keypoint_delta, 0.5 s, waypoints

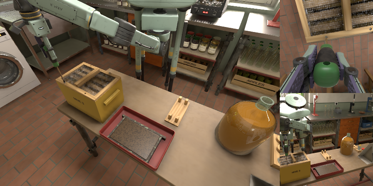R -397 319 571, 0 100 0, 74 0 -68, 31. Base. Camera 686, -1 71 71, 100 1 0

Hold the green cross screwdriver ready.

R500503497550500499453500502 B500500500
